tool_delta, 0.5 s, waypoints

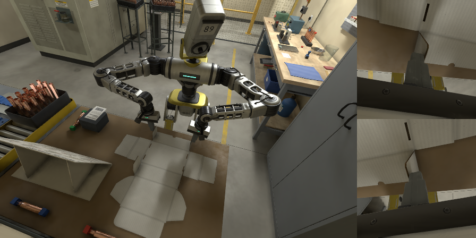R -103 732 654, 14 99 -4, -95 14 27, 0. L 137 733 583, -14 99 4, -95 -14 27, 0. Base. Camera 1630, 5 70 71, 100 -7 0

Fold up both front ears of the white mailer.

R501462534522500500501 L500538534478500500500 B500500500
